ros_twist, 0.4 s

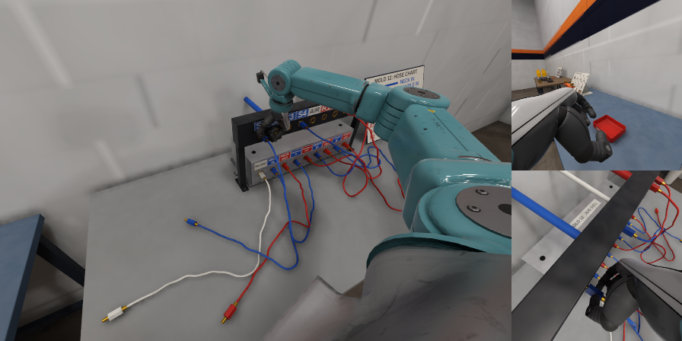R 527 -467 1051, 35 50 -79, -19 -79 -59, 2, tips 18 36 106, 18 63 108, 6 45 63. L 393 475 1064, 68 -21 -71, -52 -81 -25, 17, tips 17 -25 106, 17 -70 107, 6 -44 74. Base. Head -42 42. Camera 104 -56 1449, 55 -50 -67, -67 -74 0

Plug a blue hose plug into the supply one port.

right_twist: {linear: {x: 0.009, y: -0.002, z: 0.001}, angular: {x: 0.10, y: -0.04, z: -0.01}}
right_gripper: {position: 0.000}
right_thumb: {thumb_x: 0.000, thumb_y: 0.000, thumb_z: 0.000}
right_index: {index_x: 0.000, index_y: 0.000, index_z: 0.000}
right_middle: {middle_x: 0.000, middle_y: 0.000, middle_z: 0.000}
left_twist: {linear: {x: 0.000, y: 0.000, z: 0.000}, angular: {x: 0.00, y: 0.00, z: 0.00}}
left_gripper: {position: 0.017}
left_thumb: {thumb_x: 0.000, thumb_y: 0.000, thumb_z: 0.000}
left_index: {index_x: 0.000, index_y: 0.000, index_z: 0.000}
left_middle: {middle_x: 0.000, middle_y: 0.000, middle_z: 0.000}
cmd_vel: {linear: {x: 0.000, y: 0.000}, angular: {z: 0.000}}
head: {pan: 0.00, tilt: 0.00}
